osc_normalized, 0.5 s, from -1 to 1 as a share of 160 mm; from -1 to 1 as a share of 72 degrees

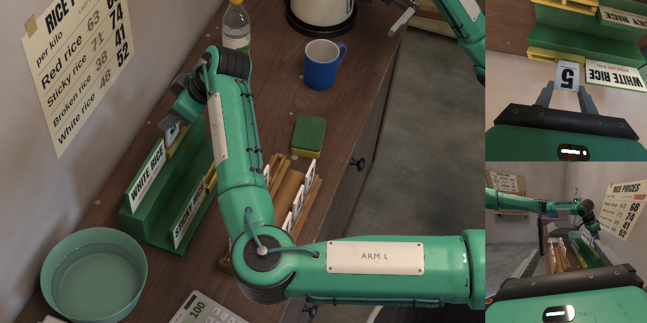R 444 -255 309, 32 95 -7, 92 -29 28, 110. L 754 25 188, 56 -3 -83, 6 100 1, 49. Camera 306 908 1316, 20 -58 -79, -95 -33 0

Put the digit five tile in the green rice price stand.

[0.000, 0.000, 0.000, 0.000, 0.000, 0.000, -1.00, 0.003, -0.002, -0.071, 0.000, 0.000, 0.000, 0.32]
